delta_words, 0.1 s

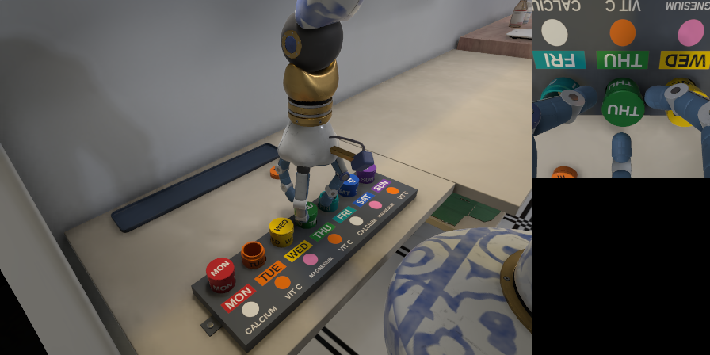R 50 335 422, 0 100 1, -97 0 -23, 45, tips 0 -31 147, 27 15 146, -26 16 146. Base. Camera 395, -3 56 83, 100 5 0

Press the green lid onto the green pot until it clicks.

R down 7 close 3t500503500i498499500m502498500 B500500500
